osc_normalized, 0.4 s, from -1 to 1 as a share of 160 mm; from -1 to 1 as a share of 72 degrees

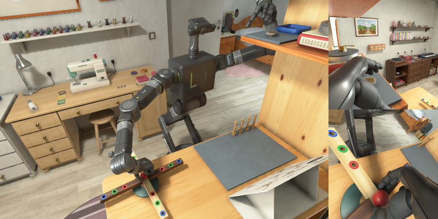R 384 -561 82, 0 0 -100, -39 92 0, 38, tips 15 20 124, 24 73 125, 6 73 125, -10 40 66, -22 39 59. L 333 112 680, 14 -74 -65, -88 21 -43, 96, tips 15 12 123, 21 -106 124, 4 -106 125, -13 -107 122, -28 -104 102. Base. Camera 968 -710 848, -75 37 -55, 48 88 -7

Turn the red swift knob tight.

[0.000, -0.003, -0.003, 0.002, 0.000, -0.006, 0.34, 0.000, -0.003, 0.000, 0.000, -0.037, 0.000, 0.003, -0.048, 0.000, 0.000, 0.000, 0.000, 0.000, 0.000, 0.000, 0.002, 0.000, 0.000, 0.000, 0.000, 0.000, -1.00, 0.000, 0.000, 0.000, 0.000, 0.000, 0.000, 0.000, 0.000, 0.000, 0.000, 0.000, 0.000, 0.000, 0.000, 0.000, 0.000, 0.000, 0.000]
